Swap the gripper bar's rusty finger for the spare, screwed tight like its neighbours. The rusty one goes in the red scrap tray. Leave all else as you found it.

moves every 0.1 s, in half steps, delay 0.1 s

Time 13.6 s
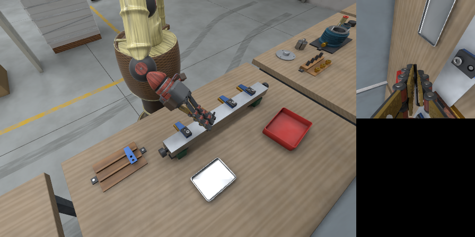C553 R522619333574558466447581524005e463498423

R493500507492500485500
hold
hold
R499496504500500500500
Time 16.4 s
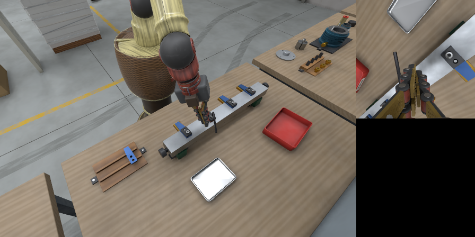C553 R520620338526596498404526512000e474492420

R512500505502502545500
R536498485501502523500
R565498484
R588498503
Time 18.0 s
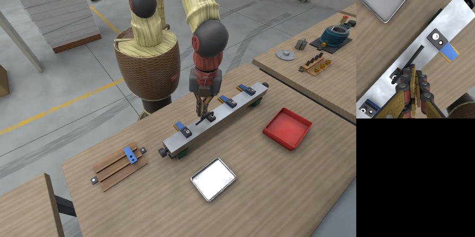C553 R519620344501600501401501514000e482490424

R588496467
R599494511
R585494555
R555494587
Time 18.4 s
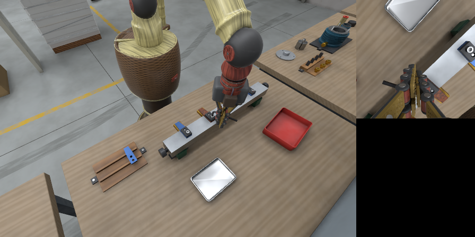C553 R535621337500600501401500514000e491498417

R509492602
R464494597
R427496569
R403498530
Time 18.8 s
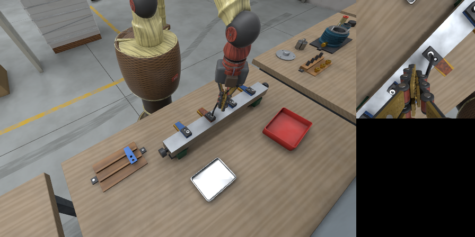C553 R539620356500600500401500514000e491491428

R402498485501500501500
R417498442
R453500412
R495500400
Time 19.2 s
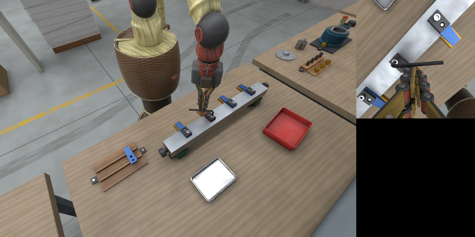C553 R519620353500600500401500514000e482487429

R541498412
R577496441
R594494484
R597492528
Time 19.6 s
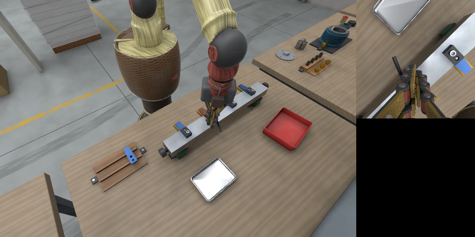C553 R526620337500600501401499514000e487496417

R575494570
R539494596
R491494601
R448494588
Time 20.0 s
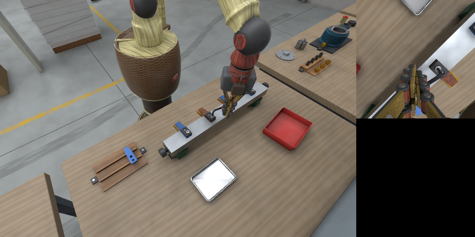C553 R542620351499600500401499514000e493495423

R416496555
R399498515
R407500468
R431498427
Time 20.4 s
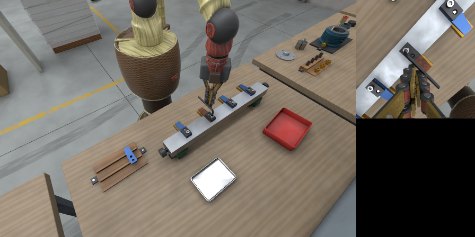C553 R524620359500600499401500514000e484487432

R470498406
R514498400
R531498425
R520496467
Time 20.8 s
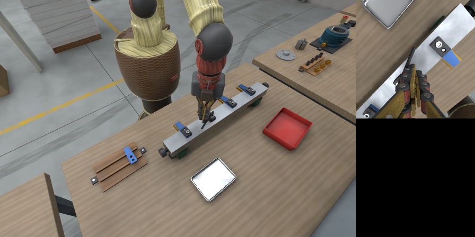C553 R521620340500600501401500514000e483492421

R504494498
hold
hold
hold
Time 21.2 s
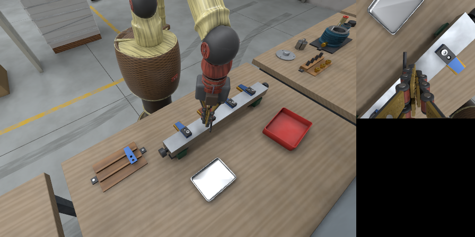C553 R522620338500600500401500514000e484494418

hold
R501498501
R500498503
hold
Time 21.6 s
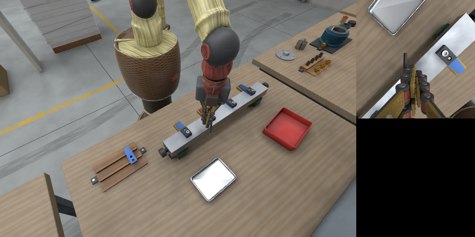C553 R522620337500600500401500514000e485495418

hold
hold
R544496494
R588496494
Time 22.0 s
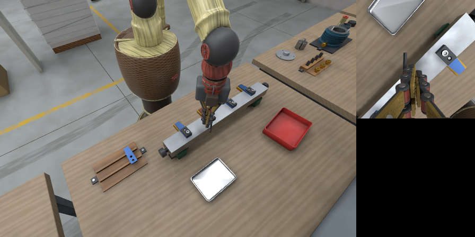C553 R522620338500600500401500514000e485495418

R601498523
R581498562
R539492593
R495490605
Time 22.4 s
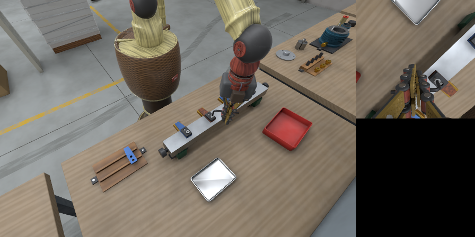C553 R540621341499600500401499514000e493497419

R449494592
R420496562
R403498516
R403500472
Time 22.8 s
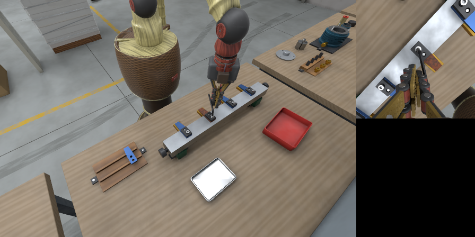C553 R531620360500600499401500514000e487488431

R428500430
R461500407
R509498402
R550496418
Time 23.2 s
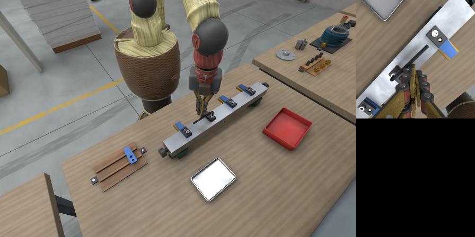C553 R518620345500600500401500514000e482490425

R585494453
R600494495
R591494544
R566494578
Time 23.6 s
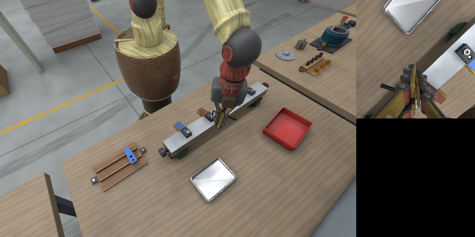C553 R533620336499600501401499514000e490498416

R522494600
R479494601
R436496580
R411496548
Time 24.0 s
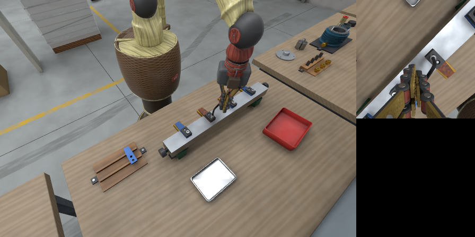C553 R540620354499600499401499514000e492492427

R404498503
R415498468
R439500443
R464500433
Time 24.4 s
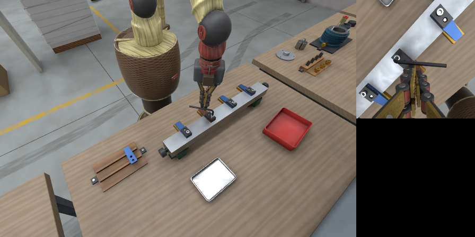C553 R520620356500600500401500514000e482487431

R488498434
R505496442
R517494456
R522494468
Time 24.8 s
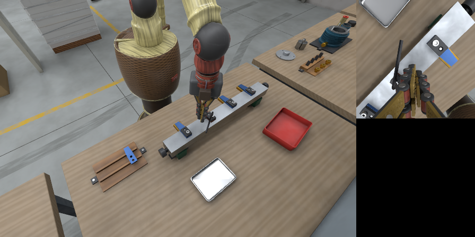C553 R519620342500600501401500514000e482491422

R520496478
R517498488
R510496495
R500494500500500497536
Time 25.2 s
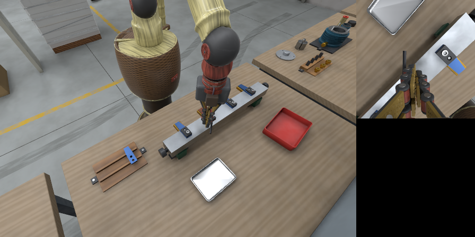C553 R522620337499600500401499514000e485495418

R487490505500502489500
R475486504499504477500
R467482491498506455500
R467482480499508436500
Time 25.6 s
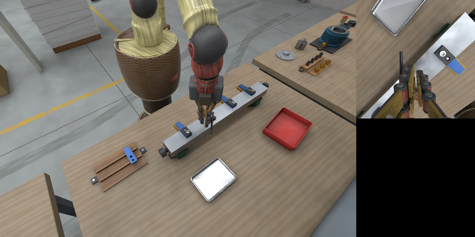C553 R520618337511599500402511516006e481493419

R471484473497512427500
R479488475497512424500
R494494486497512424500
R505498494497512427500
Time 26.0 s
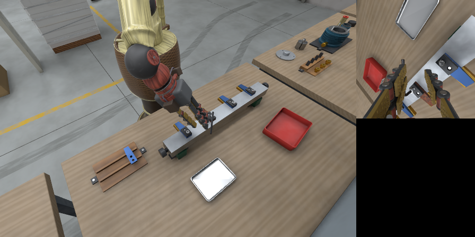C553 R514616332559581495422558522036e465494417

R508498500498510438500
R504498501498508452500
R501496501498506473500
hold
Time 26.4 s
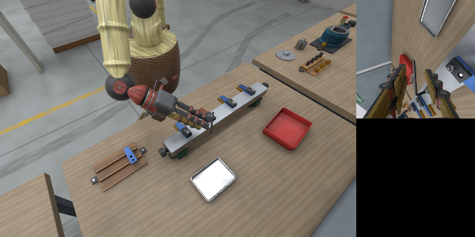C553 R515616331585551489452584524036e456503411

R502494504500500497500
hold
hold
hold
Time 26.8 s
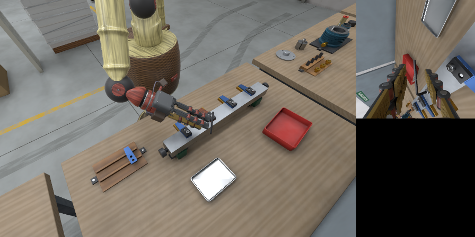C553 R515616331586550489454585525036e455505410

hold
R499494504
R499494507
hold
R499496504
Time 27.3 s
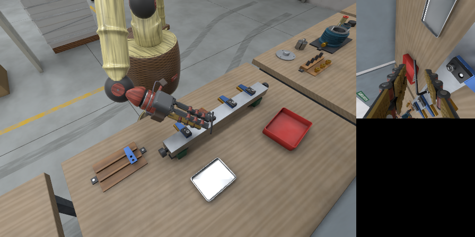C553 R515616331586550489454585525036e455505410

hold
hold
R513502501497498500481
R524510498497496500500
R528514499497496500500
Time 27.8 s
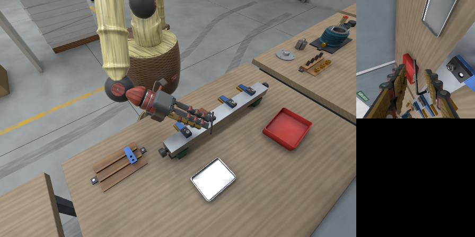C553 R516616331586549489454586524036e456505410

R525510499
R521508501
R518506501500498500500
hold
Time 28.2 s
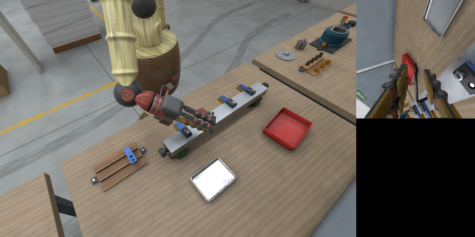C553 R522620330586549490453586522027e458508408

R503498503
hold
R499496504500502500483
hold
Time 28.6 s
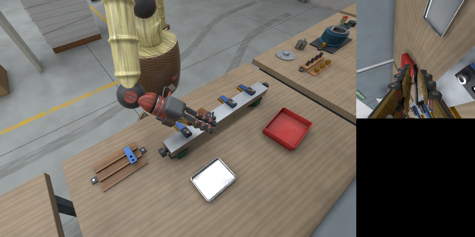C553 R523620330586550491453586522017e459508407

hold
hold
hold
R500496503
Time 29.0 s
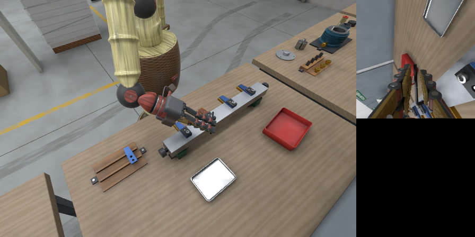C553 R523620330586550491453586522017e459508407

hold
hold
hold
hold
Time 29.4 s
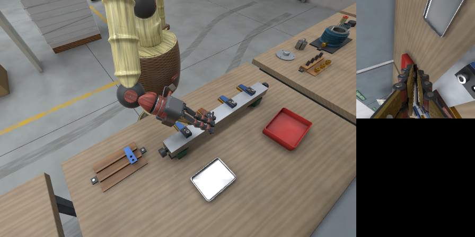C553 R523620330586550491453586522005e459508407

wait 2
R500490506490500502500
R500484508480500504500
R500480508477500504500
R500480508483500503500
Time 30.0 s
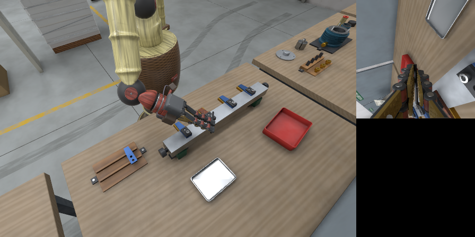C553 R523619331586550487452586517005e459506410

R500480506
R500480503497500500500
R499474501
R499472501
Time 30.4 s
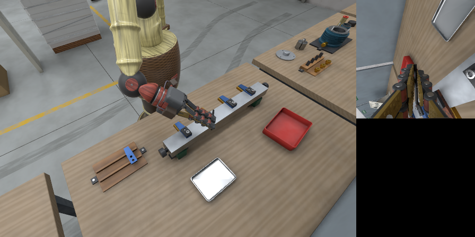C553 R523616332585550483451586510005e460503413

R499478504
hold
hold
hold
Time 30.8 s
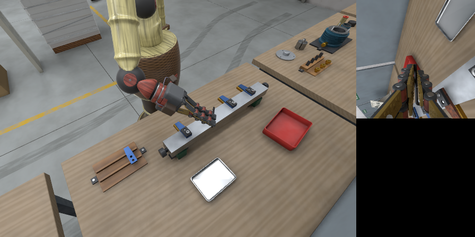C553 R523612332585550483451587510005e459501415

hold
hold
R479492499508502500500
R454490493520506499500
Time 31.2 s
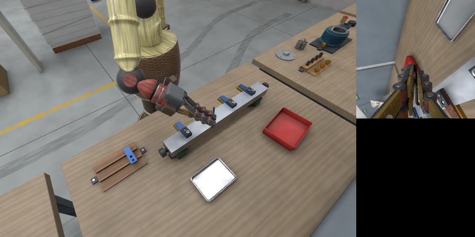C553 R523612332585550484451587510005e459502415

R423488486534510499500
R402488482547514497500
R383490479557518501500
R373494477565522506500
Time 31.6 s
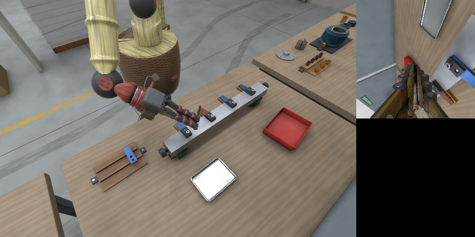C553 R506611328585552490454581537005e453502411

R372498476570526510500
R375502479571530515500
R380506479570532519500
R385508480566534523500
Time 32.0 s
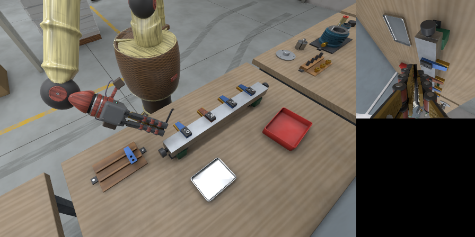C553 R479611323580560503462548579005e441505404

R390510483563536526500
R395512484562538528500
R399514482559540531500
R403518484558542532500
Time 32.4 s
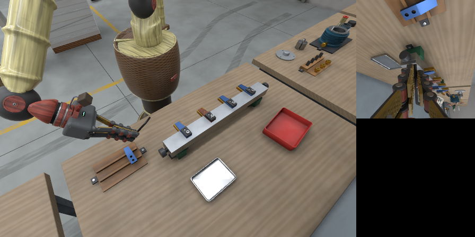C553 R456614319571569513482500598005e432511398

R410520485555544535500
R415522486551544536500
R422526487548546537500
R427532490545550539500
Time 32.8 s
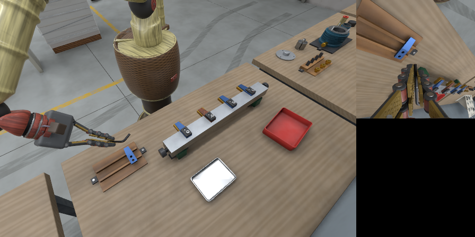C553 R437619316559578522517462591005e426518392

R436538489544552541500
R446542491540550540500
R463544496531542534500
R480538501522532526500
